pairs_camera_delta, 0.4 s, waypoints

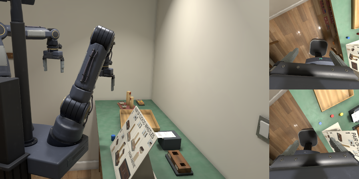R -191 -10 1330, -5 97 24, 96 11 -25, 110. L -516 -125 1410, -4 97 24, 96 11 -25, 110. Base. Camera 671, 4 -97 -24

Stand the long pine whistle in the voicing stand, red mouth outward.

R: position x=-1 y=+0 z=+2 rotation rx=-0.1 ry=+0.0 rz=+0.0 | L: position x=-1 y=+0 z=+3 rotation rx=-0.1 ry=+0.0 rz=+0.0 | base forward=+117 left=+53 turn_left=+0.6
